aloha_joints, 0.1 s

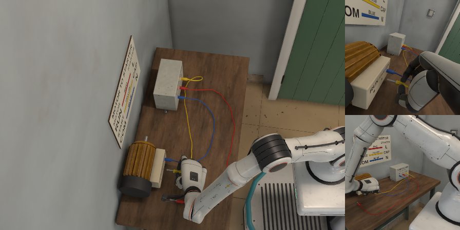R joints -21 50 98 141 -81 17, 649 -19 52, 34 -33 -88, -23 -94 27, 0, tips 25 50 155, 26 79 157, 9 64 91, -14 61 81, -31 59 73. Torso joints 575. Base. Camera 550 620 1848, 6 -45 -89, -100 -2 -6
[-0.359, 0.866, 1.709, 2.463, -1.414, 0.289, 0.00, 0.025, 0.050, 0.155, 0.026, 0.079, 0.157, 0.009, 0.064, 0.091, -0.014, 0.061, 0.081, -0.031, 0.059, 0.073, 0.575, 0.000, 0.000, 0.000]

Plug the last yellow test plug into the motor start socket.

[-0.342, 0.890, 1.644, 2.511, -1.434, 0.209, 0.00, 0.026, 0.055, 0.153, 0.027, 0.075, 0.155, 0.009, 0.064, 0.090, -0.014, 0.061, 0.080, -0.031, 0.058, 0.074, 0.575, 0.000, 0.000, 0.000]
